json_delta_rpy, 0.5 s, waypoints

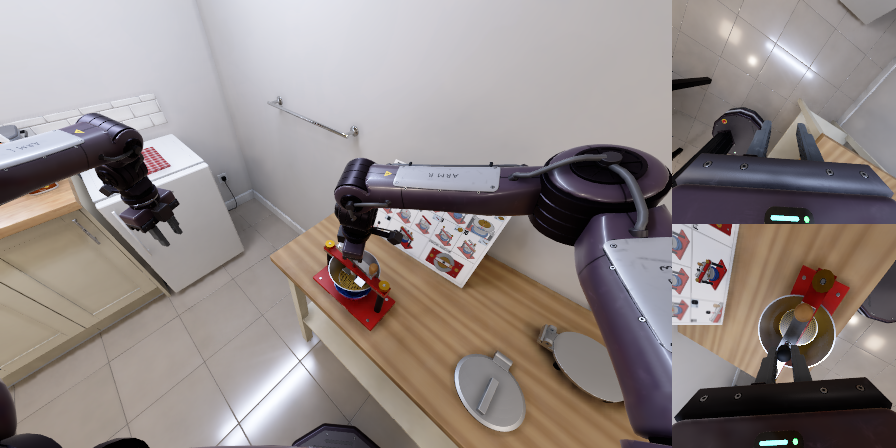R 552 -17 213, 27 -5 -96, -95 17 -27, 19. L 541 490 249, 0 0 -100, 98 -21 0, 36. Base. Head 4 45. Camera 139 9 733, 71 5 -71, 7 -100 0

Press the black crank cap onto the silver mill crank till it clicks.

{"right": {"position": {"x": 0.0, "y": 0.1, "z": -9.1}, "rotation": {"roll": 0.2, "pitch": 0.1, "yaw": 0.1}, "grip": 0.00}, "left": {"position": {"x": 0.1, "y": 0.1, "z": 0.0}, "rotation": {"roll": 0.1, "pitch": -0.1, "yaw": 0.1}}, "base": {"forward": -0.3, "left": -0.3, "turn_left": 0.0}}
